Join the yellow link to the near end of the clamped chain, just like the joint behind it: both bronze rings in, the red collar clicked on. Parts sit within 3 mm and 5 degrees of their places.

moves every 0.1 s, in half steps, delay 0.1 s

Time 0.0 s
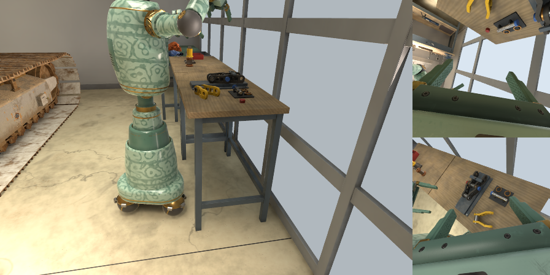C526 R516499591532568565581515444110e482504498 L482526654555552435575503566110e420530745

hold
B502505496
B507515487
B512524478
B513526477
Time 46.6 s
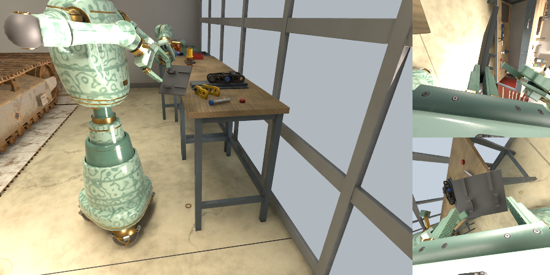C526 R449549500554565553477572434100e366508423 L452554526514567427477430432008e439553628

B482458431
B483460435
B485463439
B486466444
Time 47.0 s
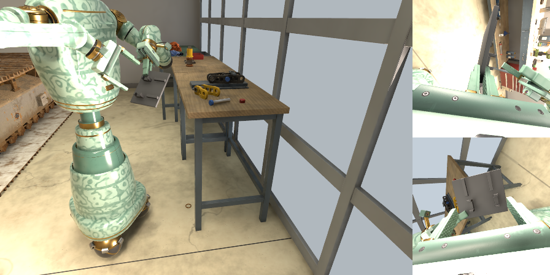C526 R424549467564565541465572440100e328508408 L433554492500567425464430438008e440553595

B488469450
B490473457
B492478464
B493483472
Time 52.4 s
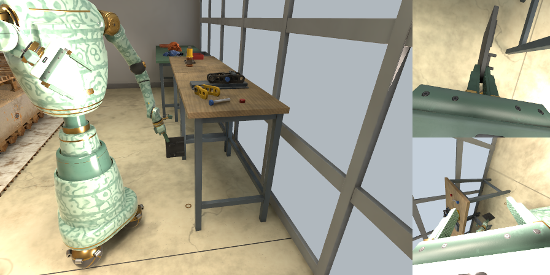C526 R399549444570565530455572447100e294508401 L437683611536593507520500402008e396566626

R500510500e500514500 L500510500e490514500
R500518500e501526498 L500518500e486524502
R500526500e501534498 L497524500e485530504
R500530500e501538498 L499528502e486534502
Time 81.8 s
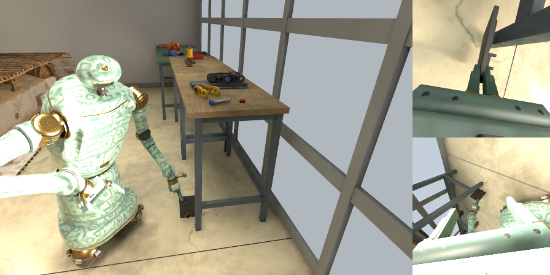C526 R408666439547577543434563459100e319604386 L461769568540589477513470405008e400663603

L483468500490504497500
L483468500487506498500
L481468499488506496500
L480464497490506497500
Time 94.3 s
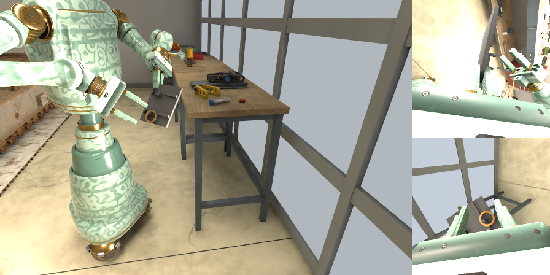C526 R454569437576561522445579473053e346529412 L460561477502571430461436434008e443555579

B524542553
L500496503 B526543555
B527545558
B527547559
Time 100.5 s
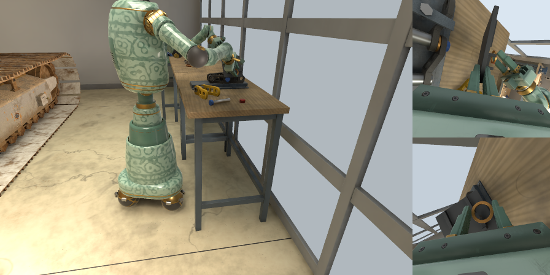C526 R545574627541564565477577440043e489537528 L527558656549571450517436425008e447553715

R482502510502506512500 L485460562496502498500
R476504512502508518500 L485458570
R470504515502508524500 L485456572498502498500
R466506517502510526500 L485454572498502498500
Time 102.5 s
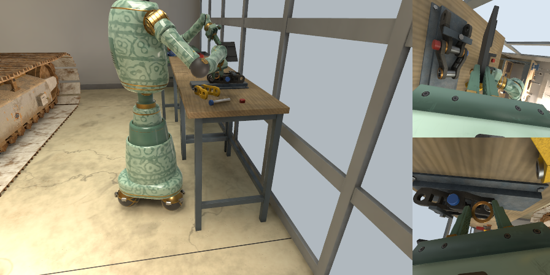C526 R516586648498575566407523471043e491553545 L522541685549569446515433427008e441545735

R480522522502508522500
R480522522502510522500
R482522520502510522500
R484518518502508520500
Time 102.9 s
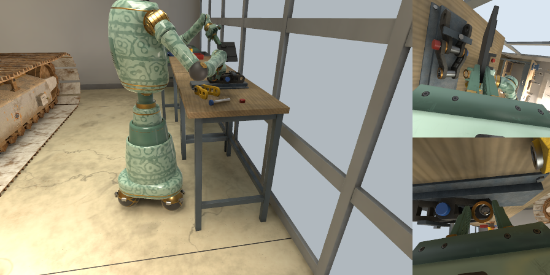C526 R512591652490572568403508478043e489558549 L522541685548569446515433427008e441545735

R488514514502506516500
R490510510502504510500
R494506506502502506500
hold
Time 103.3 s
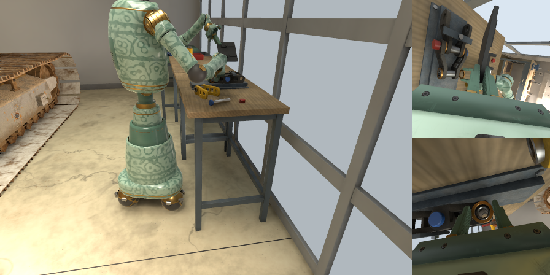C526 R510594655486571570402500481043e488560551 L522541685548569446515433427008e441545735

hold
hold
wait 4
R498500508498502500500
R498500516498502498500
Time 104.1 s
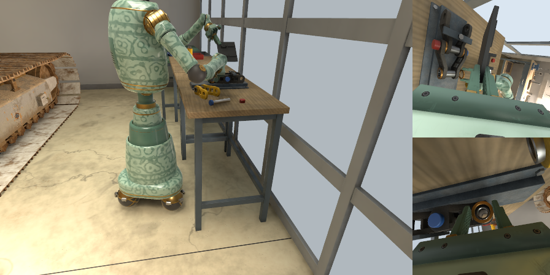C526 R510594655486570570402499481043e488560552 L522541685548569446515433427008e441545735

R496500518498502498500
R496500516
R498500514 L498498498
R498500514
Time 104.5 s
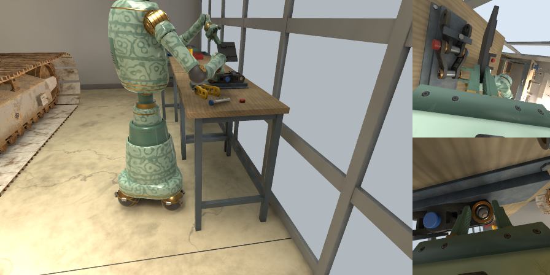C526 R510594659488571569402500483043e488561556 L522541685549569446515433427008e441545735

R496498512
R496498510
R498498506
hold
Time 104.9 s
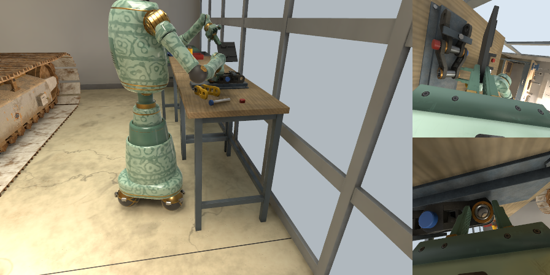C526 R509594661488571569402500483043e489562557 L522541684548569446515433427008e441545735

R498498504500500500500
hold
hold
R498498502500500500510
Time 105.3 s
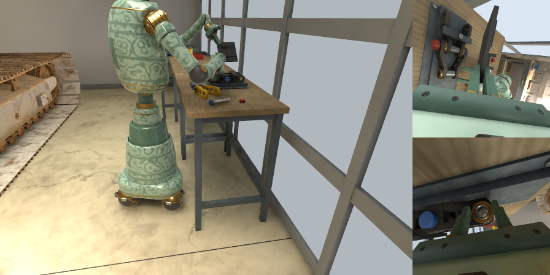C526 R509594661488572569401500483043e489562557 L522541684548569446515433427008e441545735

R498498500500500500508
hold
R500498496
R502486486
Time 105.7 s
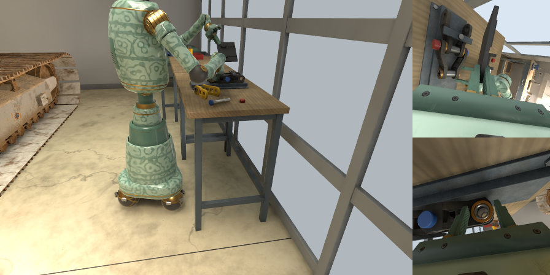C526 R509594661488572569402500483051e489562557 L522541685549569446515433427008e441545735

R504472474
R505462464500500498500
R507458458500496496500
R511454456498490490500
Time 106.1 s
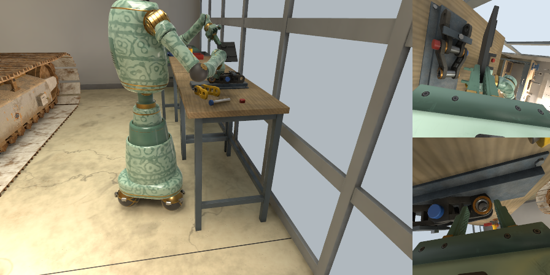C526 R511587654488572568402501482051e490558551 L522541685549569446515433427008e441545735

R515452454494484480500
R519452454494480474500
R519456454492478472500
R519456454492478472500
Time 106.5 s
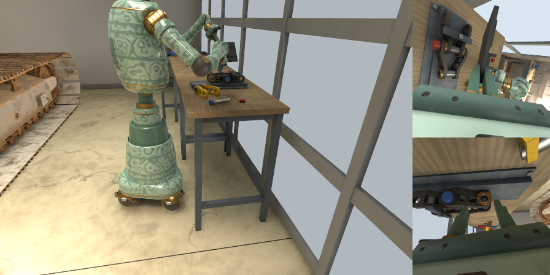C526 R515577644492577564406516469051e494548543 L522541685549569446515433427008e441545735

R521454456491478470500
R521454456493478470500
R521454458493478470500
R519458464492478472500
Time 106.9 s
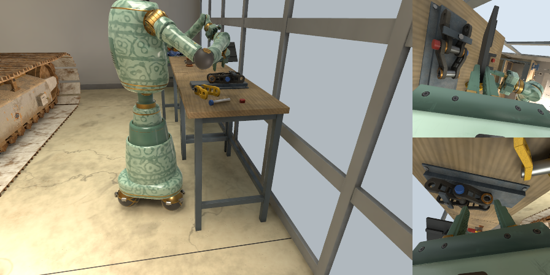C526 R519567635499581559418533453051e496538537 L522541685548569446515433427008e441545735

R520460472492478472500
R520462482491478470500
R520466490491478470500 L500498498
R518468498491478470500 L500502490496502498500
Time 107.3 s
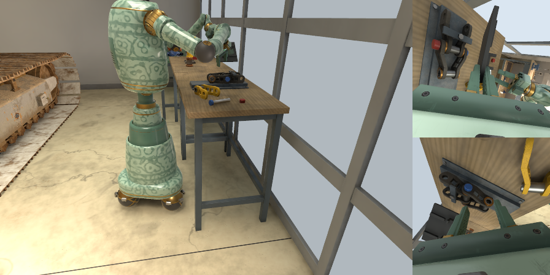C526 R523560631507584554434545440051e497533535 L522541685549569446515433427008e441545735

R518470504491478470500 L502506480492506498500
R516472510492478472500 L503510468490508498500
R518472512493478470500 L505514458488508498500
R518474512493478470500 L505518450484508496500
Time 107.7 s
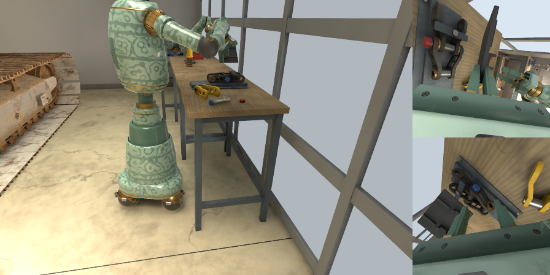C526 R528554632517584551458553426051e501528537 L523544678546565440511428431008e442548731

R516474512491478470500 L505520446482510496500
R516472514491478470500 L505522444482512496500e503532456
R516472514494478472500 L507520446482512498500e505530454
R516474512494480474500 L505516450484508498500
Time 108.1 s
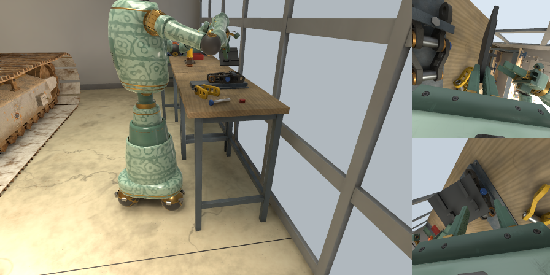C526 R531549635526583550480555419051e503525540 L524548668542557429505421439008e442553725

R514476510494482476500 L503514458486506498500
R510480510496486480500 L501512468490506498500
R506486508498490486500 L502506476492506498500
R504492504498496492500 L500502486
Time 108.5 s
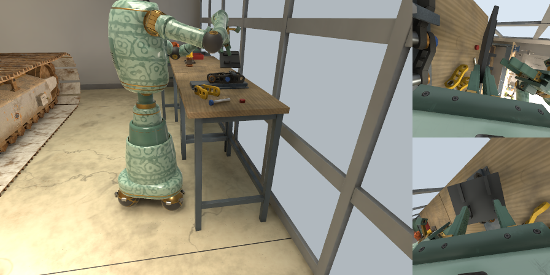C526 R535544637533580550500553415051e506523542 L525551659539550422501416446008e443557717

hold
R498500500500500500500
L498498502498500498500
hold
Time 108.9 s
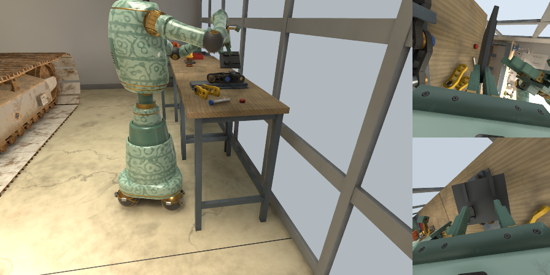C526 R535544637534580550501553415051e506522542 L525552659539549422501415447008e443558716

hold
R498506502500500500540
R498516508500500500540
R498524512500500500540
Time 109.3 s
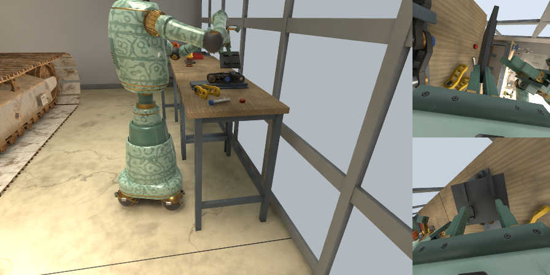C526 R535546638534580550501553415088e506523542 L525552659539549422501415447008e442558716

R498526512500500500516
R498526514
R498526514
R498526516
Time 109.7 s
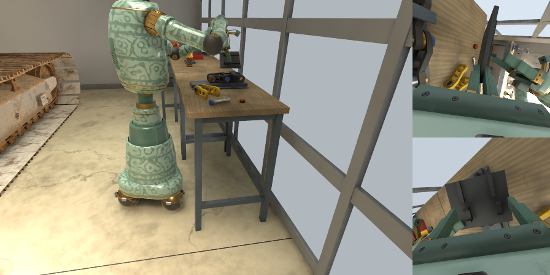C526 R535552641533580550501553415104e506526545 L525552659539549422501415447008e442558716

R498524516
R498522514
R498518512
R498510506
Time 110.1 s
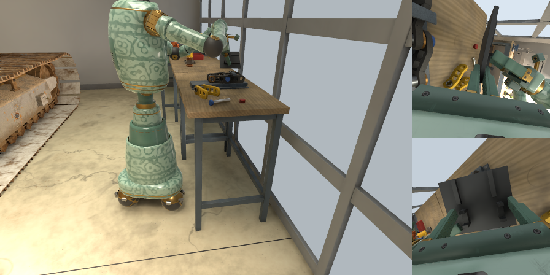C526 R535556644533580550501553415104e506529547 L525552659539549422501415447008e442558716

hold
R498500500
hold
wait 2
R500498500500500498460
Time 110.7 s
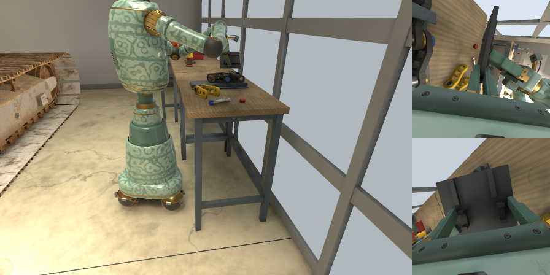C526 R535557644533580550501553415104e506530547 L525552659539549422501415447008e442558716

R500498500500500498460
R498498498500500500460
R498500498500502500490
R498500498500502500490
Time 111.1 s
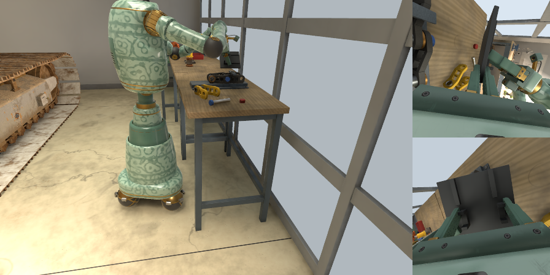C526 R535557644534580550501553415087e506530547 L525552659538549422500415447008e443558716

R500500500500500500490
hold
hold
R498498498
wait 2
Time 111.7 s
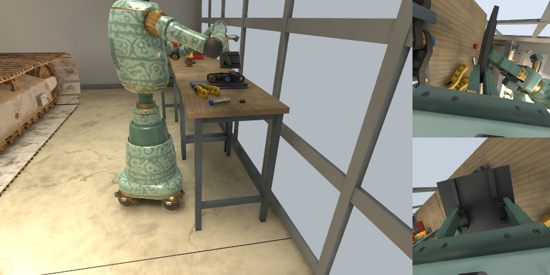C526 R535557644534580550501553415087e506530547 L525552659538549422501415447008e443558716

L500496500500500500520
hold
hold
hold
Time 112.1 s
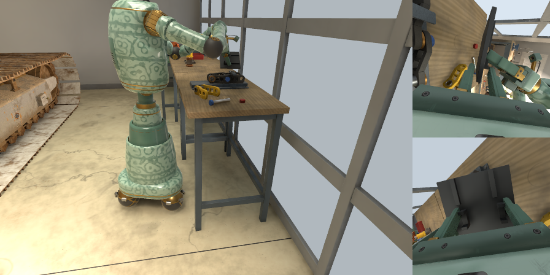C526 R535558644534580550501553415087e506530547 L525551659538549422501415447028e443557716

L496498506
L490492514
L486484524
L483478530
R502504496498500500500 L483478534
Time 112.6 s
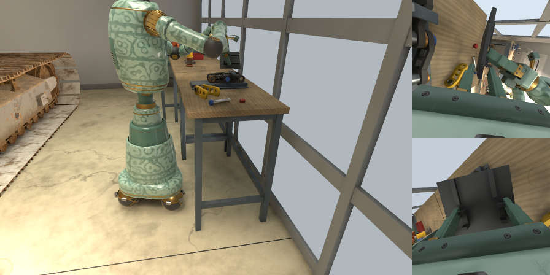C526 R535557644534580550501553415087e506530547 L524549662538549422501415447028e441557720

R508514490492498500500 L483478534
R514526480486496498500 L485480530
R520536472482494496500 L486482526e492496516
R525546464476492496500 L488488518
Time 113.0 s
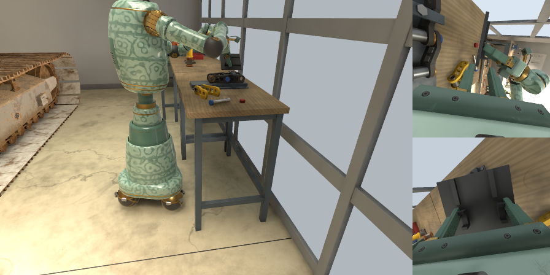C526 R537562641533583545503546411087e506529547 L520545669538549422501415447028e440555726

R531554457472492498500
R535560453470492497500
R535562453470492497500
R533562453470490497500
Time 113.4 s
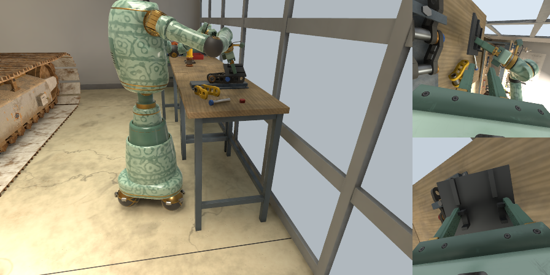C526 R543573633532589531509530405087e507529547 L519544671538549422501415447028e439555726

R531562453470490497500
R529562459474492496500
R523562470480494498500
R516560480486496498500
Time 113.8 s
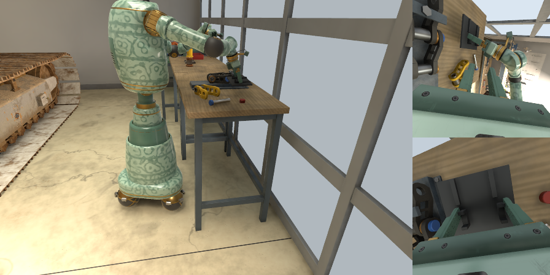C526 R551588623533594512517507402087e507530550 L519544671538549422501415447028e439555726

R508556488492498498500
R502548494496500498500
R500536498
R498524500500500500500
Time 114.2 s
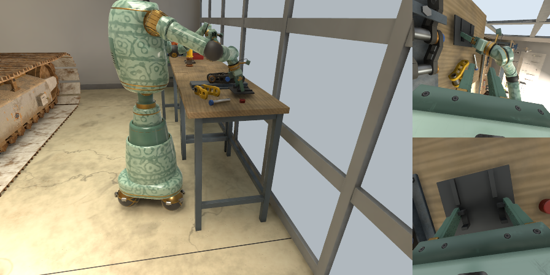C526 R552600620533594507518501402087e506535552 L519544671538549422501415447028e439555726

hold
hold
hold
hold
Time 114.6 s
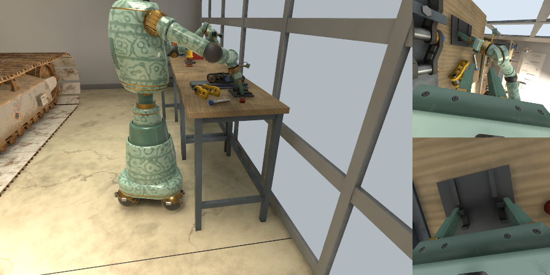C526 R552602620533594507518501402087e506535552 L519544671538549422501415447028e439555726

hold
hold
R498496500
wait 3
R500500500
R500502500
R498504500
R498506500
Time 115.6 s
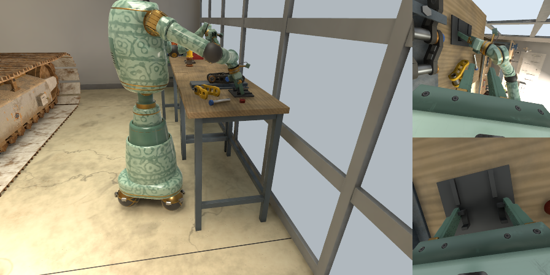C526 R552603620533594507518501402087e506536552 L519544671538549422501415447028e439555726

R498506500
hold
R500502500
R500502500502500500500
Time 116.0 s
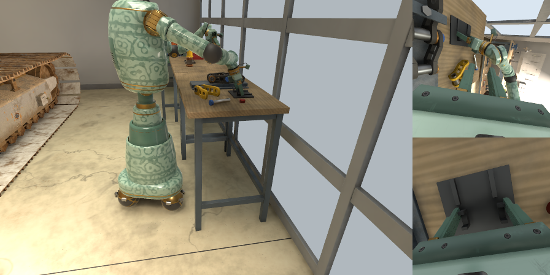C526 R552604621533594507518501402087e506536553 L519544671538549422501415447028e439555726

R498504500
R498506500
R500500500502500500500
hold
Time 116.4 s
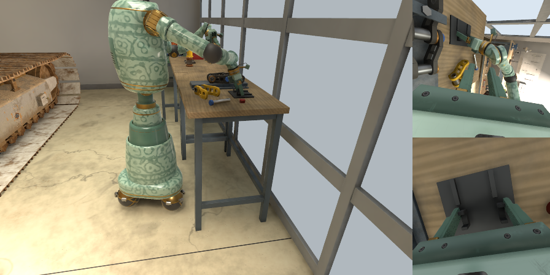C526 R552604621533594506518500402087e506536553 L519544671538549422501415447028e439555726

hold
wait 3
R498500500502500500523 L500498500500500500540
L500498500500500500540
L498500500500500500540
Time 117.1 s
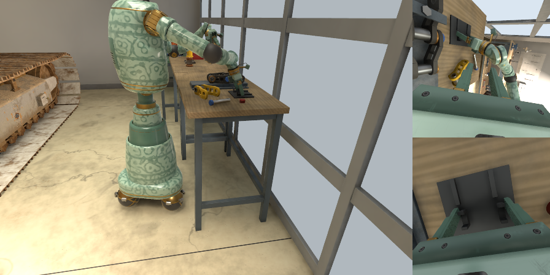C526 R552604621533594507518500402105e506536553 L519544671538549422501415447049e439555726

L498500500500500500540
L498500500500500500533
hold
R500492498 L500500498502502496500
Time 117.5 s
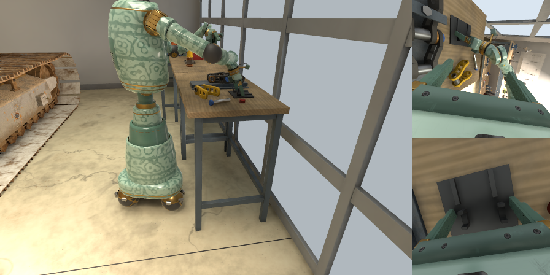C526 R552604621533594507518501402110e506537552 L519544671538549422501415447110e439555726

R500476498 L498500498508506490500
R498462498 L496502496514514480500
R498460498500498500500 L496506490521522468500
R498466496 L494510484527526460500
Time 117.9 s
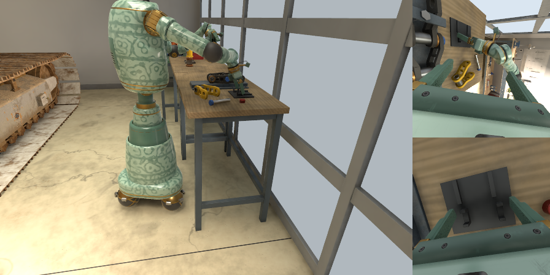C526 R552600620533594507518501402110e506534551 L519544671538550422491418443110e439555726

R498470494502498500500 L492512480531530455500
R498474494502498498500 L490514478533534453500e502512478
R498474492500496498500 L490516474533534453500
R498476490 L490518472533536453500
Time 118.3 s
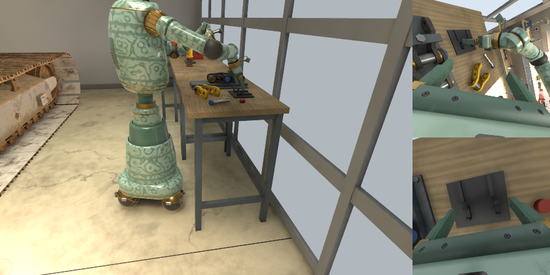C526 R552593619534594509520502402110e506531548 L517547666538556426450445433110e440558721

R498480490500498500500 L489520470533536455500
R498482490502498500500 L489520470531536455500
R498482490502496498500 L487520468531538455500e500514476
R496480490 L487520466533540457500e500512476
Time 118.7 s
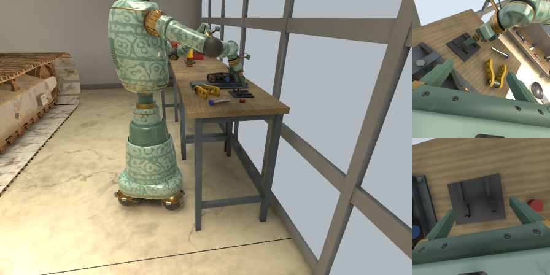C526 R552589617534593510522502402110e506529545 L515552660538560430420483442110e439560717

R498482488500498498500 L487522466533540459500e502510478
R498482488 L485522466533540459500
R498484488500498500500 L485522466531540459500
R496482488500496500500 L485522464531542459500
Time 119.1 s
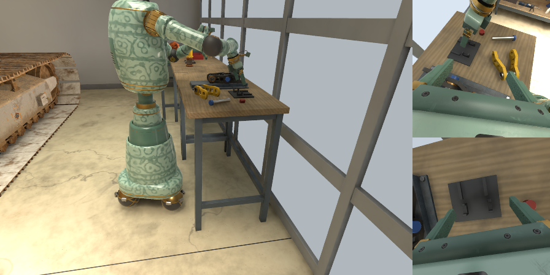C526 R551585615535593511523502403110e505527542 L513557652537566434407521469110e440562713

R496484488500496498500 L485524462531542459500
R496486486 L485524464531542459500
R498486486502498500500 L487524464531544461500e500508478
R498486488502496500500 L487524464533544463500e502504478
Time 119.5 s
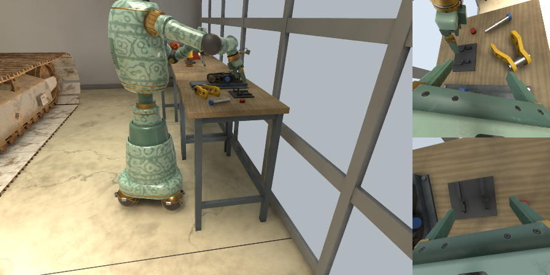C526 R551582612536593512526502403110e503525539 L510562645537569438414551506110e439564709

R498486486 L485524462531546463500e502502482
R496488488500498498500 L485524464531546463500e502502486
R496488488500498498500 L485524466531546465500e504502488
R498486488500496498500 L485524466531546465500e506498488
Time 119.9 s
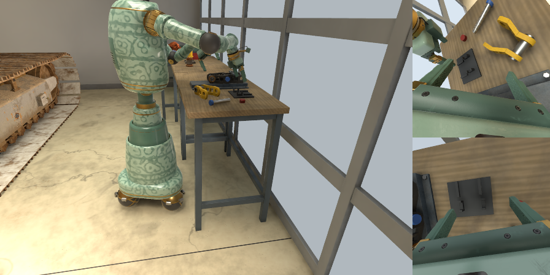C526 R550579609536592513528503404110e502523536 L507567637536574443439565545110e440564705

R498486488 L487524464531548467500e508496488
R496488486502498498500 L487524466531550467500e510496488
R496490486502498498500 L485524468531550467500
R496490488 L485522468529550469500
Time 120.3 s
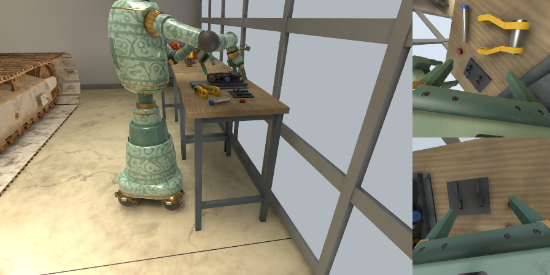C526 R550577607537592515530503405110e500522533 L504573630535578448477561576110e442563703

R498488490500496500500 L487522468530550471500
R498490490 L489524470530550471500
R498490490500496498500 L490522472530552471500
R498492490 L488520474530552471500
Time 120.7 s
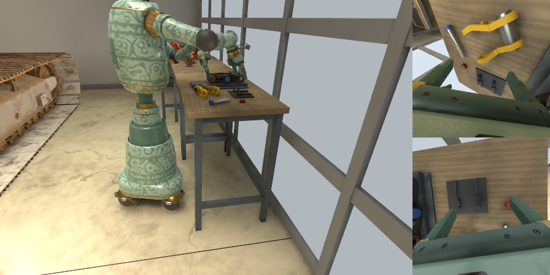C526 R549575604537592516532503405110e498520530 L502578623533582453520543588110e445561701

R498492490500498498500 L488520476530552473500e512488488
R498492492502498498500 L490522478530552475500e512488488
R498494494 L494520482528552476500e514486492
R498496494500498500500 L494518486524546480500e512488496
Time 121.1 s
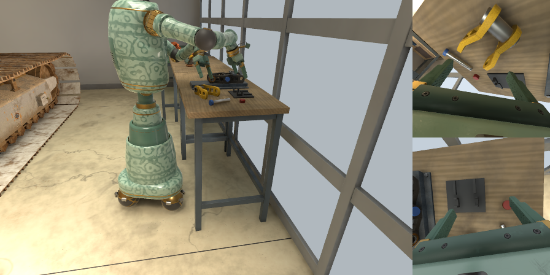C526 R549573602538591517534503406110e497519528 L500583618532585459559516579110e448558699

L496516494520536486500
R498496498500498500500 L498512498514526490500
R498498500 L498506498
hold
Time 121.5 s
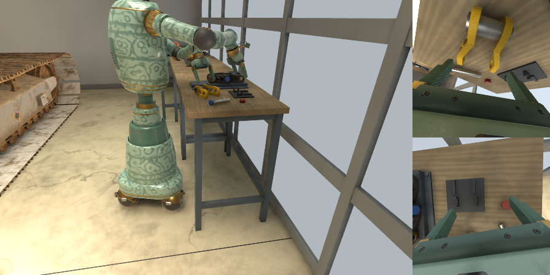C526 R549573602538591517535503406110e496519528 L499586616532587461577500563110e450556699

hold
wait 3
R500500500
R500502500
hold
